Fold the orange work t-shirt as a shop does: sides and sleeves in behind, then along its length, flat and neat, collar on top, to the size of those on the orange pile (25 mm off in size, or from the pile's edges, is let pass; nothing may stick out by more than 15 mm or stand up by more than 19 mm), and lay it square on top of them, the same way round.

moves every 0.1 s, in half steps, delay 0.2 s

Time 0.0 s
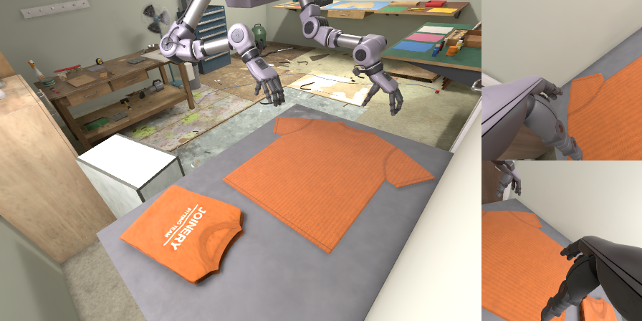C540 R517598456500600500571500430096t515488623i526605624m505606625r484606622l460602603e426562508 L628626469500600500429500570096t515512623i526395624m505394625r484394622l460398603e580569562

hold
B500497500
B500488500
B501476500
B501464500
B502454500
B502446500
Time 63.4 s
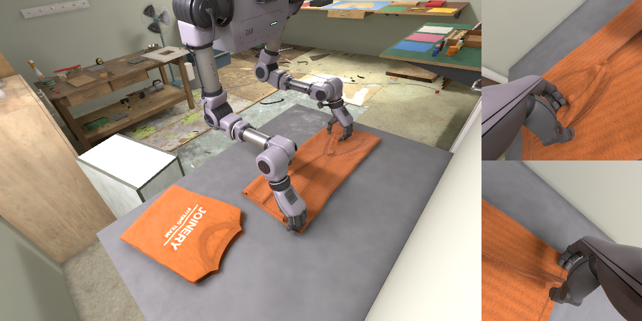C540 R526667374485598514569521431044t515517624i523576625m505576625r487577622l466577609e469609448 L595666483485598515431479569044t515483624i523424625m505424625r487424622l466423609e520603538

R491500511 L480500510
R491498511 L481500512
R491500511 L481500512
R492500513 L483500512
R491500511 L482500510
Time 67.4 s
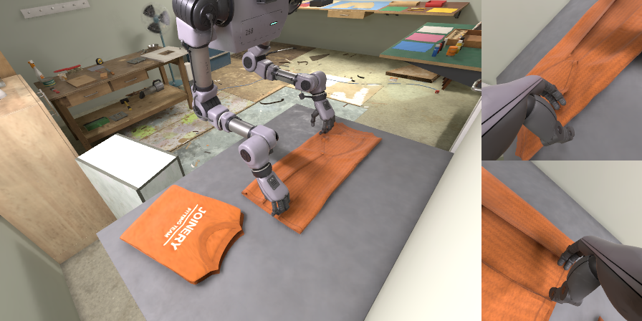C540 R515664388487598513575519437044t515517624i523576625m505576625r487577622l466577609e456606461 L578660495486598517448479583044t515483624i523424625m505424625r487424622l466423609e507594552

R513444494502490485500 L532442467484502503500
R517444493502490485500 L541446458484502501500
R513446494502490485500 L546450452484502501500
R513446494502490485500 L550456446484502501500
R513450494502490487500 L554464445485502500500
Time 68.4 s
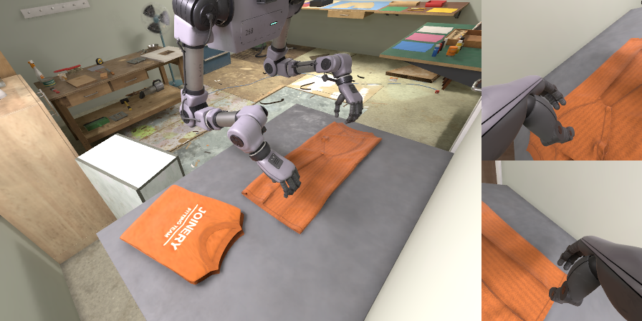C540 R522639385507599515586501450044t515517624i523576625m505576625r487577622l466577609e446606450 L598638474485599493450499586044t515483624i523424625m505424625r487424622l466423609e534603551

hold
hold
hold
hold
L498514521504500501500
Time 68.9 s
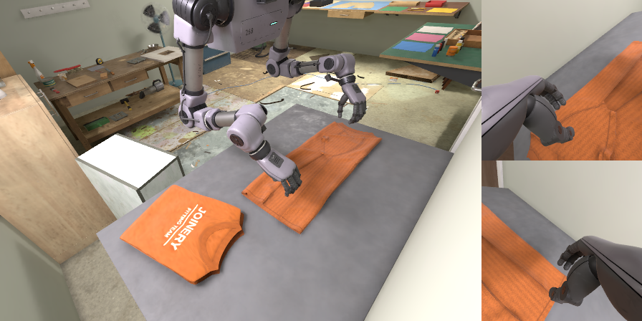C540 R523638385508599515587501450044t515517624i523576625m505576625r487577622l466577609e446606449 L599638473485598491450500587044t515483624i523424625m505424625r487424622l466423609e535603551

L496528541507498502500
L496536554509498501500
L495536552508498500500
L497534549509498501500
L495534550509498501500
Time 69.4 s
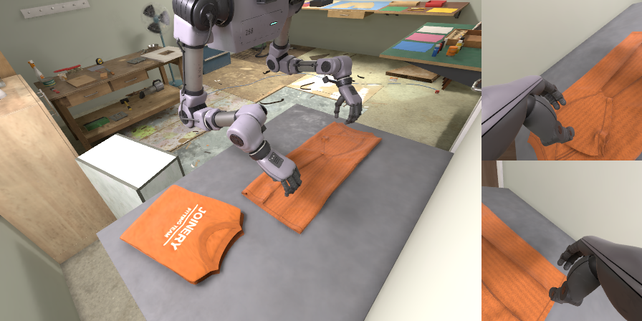C540 R523638385508598515587501450044t515517624i523576625m505576625r487577622l466577609e446606449 L598645483484599497449495586044t515483624i523424625m505424625r487424622l466423609e536599561

R500500500 L497532549509498501500
L495534550509498501500
L495534550509498501500
L497534551509498501500
L497534551509498501500
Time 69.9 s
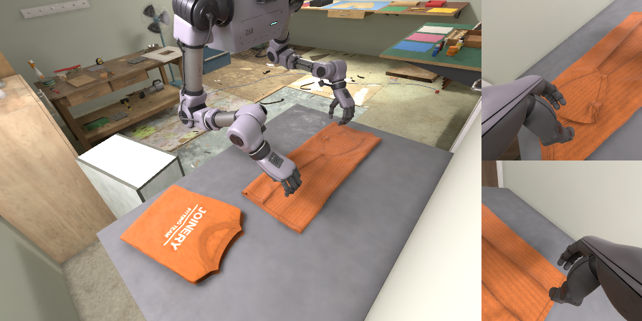C540 R523638385508599515587501450044t515517624i523576625m505576625r487577622l466577609e446606449 L597653495483598503448488584044t515483624i523424625m505424625r487424622l466423609e538593571

L495532545506498500500
L497528530504498501500
L498526513
L501522502
L498522501
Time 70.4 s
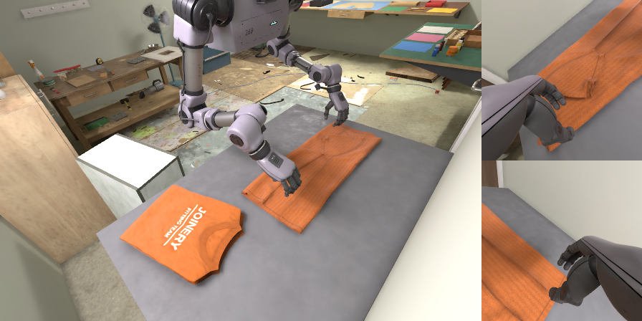C540 R522638385508599515587501450044t515517624i523576625m505576625r487577622l466577609e446606449 L596661506481598509446482582044t515483624i523424625m505424625r487424622l466423609e539587578

L499522503
L499520503
L501520502
L499520503
L495512506
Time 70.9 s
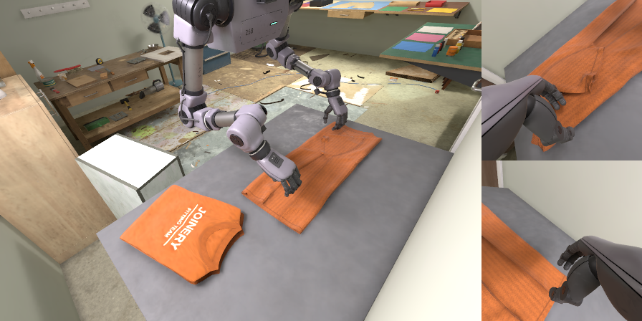C540 R523638385508599515587501450044t515517624i523576625m505576625r487577622l466577609e446606449 L596667506481598509446482582044t515483624i523424625m505424625r487424622l466423609e537589576

L494504508
L493500511
L493500511
L491502511
L491500511
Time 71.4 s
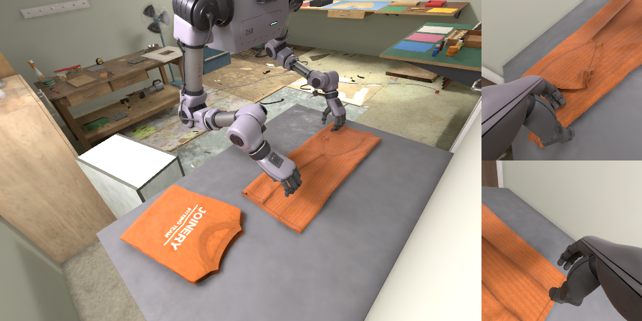C540 R523638385508599515587501450044t515517624i523576625m505576625r487577622l466577609e446606449 L594669508481598509446482582044t515483624i523424625m505424625r487424622l466423609e536589576

L493500511
L493500511
L492500509
L492500509
L493500511
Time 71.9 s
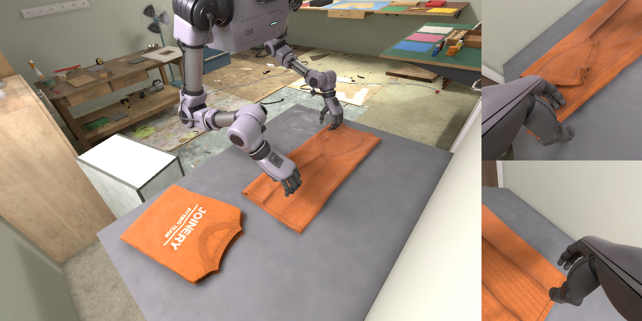C540 R523638385508599515587501450044t515517624i523576625m505576625r487577622l466577609e446606449 L592669511481598509446482582044t515483624i523424625m505424625r487424622l466423609e535586579

L493500511
hold
L499500503
hold
hold
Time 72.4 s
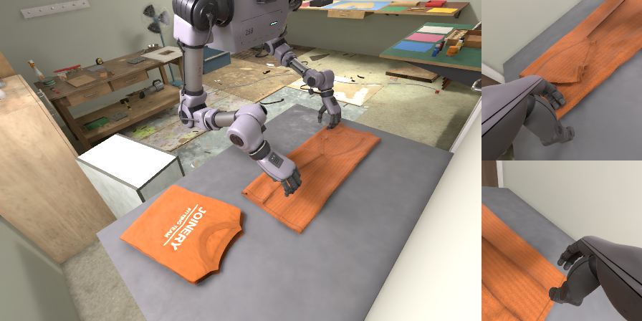C540 R523638385508599515587501450044t515517624i523576625m505576625r487577622l466577609e446606449 L591669513481598509446482582044t515483624i523424625m505423625r487424622l466423609e534585581

L499484498
L501466497
L502460499
L504458492
L508460464496502499500
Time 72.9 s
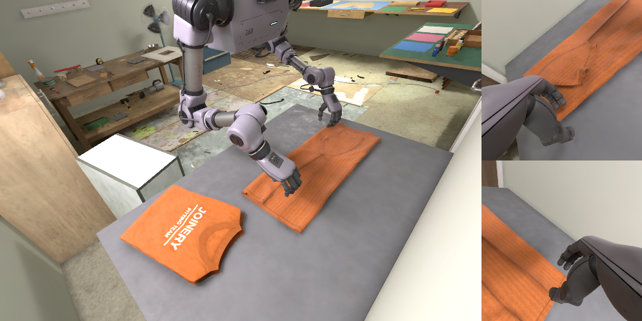C540 R523638385508599515587501450044t515517624i523576625m505576625r487577622l466577609e446606449 L591663513481598509446482582044t515483624i523424625m505423625r487424622l466423609e536582584

L511460436491502499500
L514460418487502500500
L515462420490502501500
L515460420490502501500
L515460420487502500500
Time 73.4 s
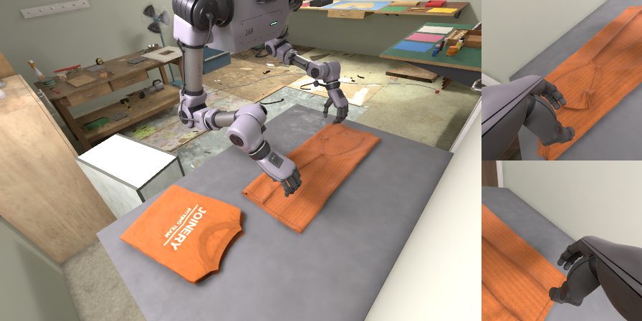C540 R523638385508599515587501450044t515517624i523576625m505576625r487577622l466577609e446606449 L594653497482598502447488584044t515483624i523424625m505424625r487424622l466423609e536590575

L513462421487502500500
L513462422489504499500
L515460420490504501500
L515464426490502501500
L508478453
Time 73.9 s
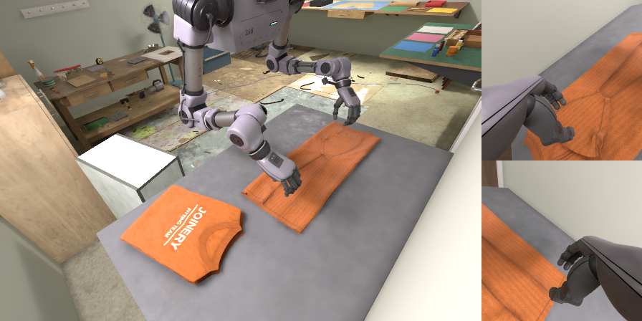C540 R522638385508599515587501450044t515517624i523576625m505576625r487577622l466577609e446606449 L598642475482598493450497586044t515483624i523424625m505424625r487424622l466423609e536602554

hold
hold
L501500502
hold
B499502496
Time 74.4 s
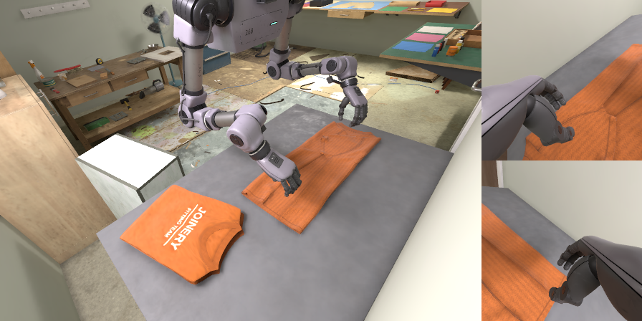C540 R523638385508599515587501450044t515517624i523576625m505576625r487577622l466577609e446606449 L599639469482598490450499587044t515483624i523424625m505424625r487424622l466423609e536605547

B499506489
B499511481
B499516474
B499521466
B499525459
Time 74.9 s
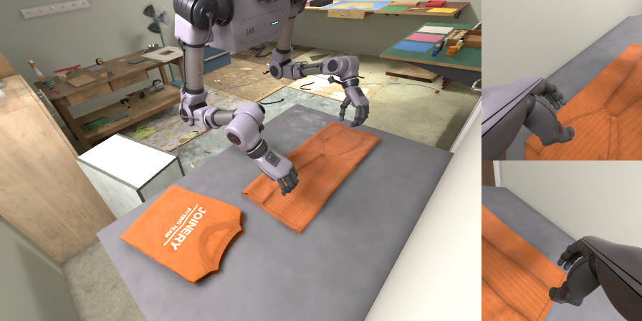C540 R520638387509599515584501446044t515517624i523576625m505576625r487577622l466577609e447606455 L601639467481598491454499589044t515483624i523424625m505424625r487424622l466423609e541605548

B499529452
B499532445
B499535440
L500500500498500501500 B499538435
B499541431
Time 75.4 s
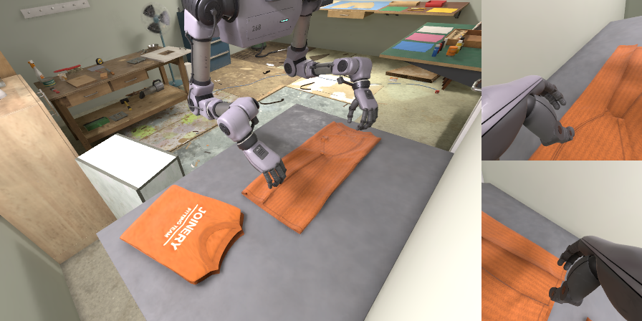C540 R513638395511598513574501433044t515517624i523576625m505576625r487577622l466577609e450606471 L606639461480598495469499595044t515483624i523424625m505424625r487424622l466423609e557605550

B500544426
B500547421
B500549417
B500549416
B500549416
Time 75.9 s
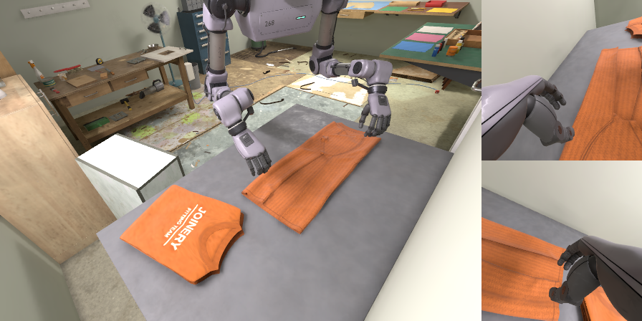C540 R504638410514598510554501416044t515517624i523576625m505576625r487577622l466577609e464606499 L611639449479598499496500600044t515483624i523424625m505424625r487424622l466423609e587604548

B500550415
B499551415
B499550416
B500549416
B500547420
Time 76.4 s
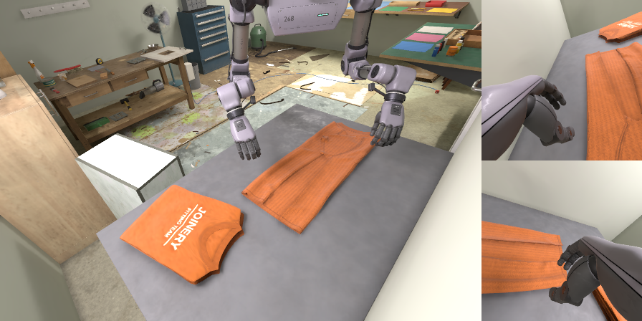C540 R499638430517598505525501403044t515517624i523576625m505576625r487577622l466577609e488606527 L613640434480598506527500596044t515483624i523424625m505424625r487424622l466423609e621604536

B500546422
B499544426
B499542429
B499538435
B500536438
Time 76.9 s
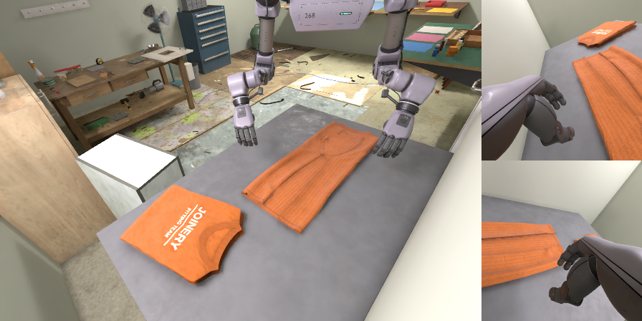C540 R501638449518598500496501400044t515517624i523576625m505576625r487577622l466577609e519606546 L611639420483598512553499585044t515483624i523424625m505424625r487424622l466423609e648604514

B499532446
B499529451
B499525458
B499520466
B499515474
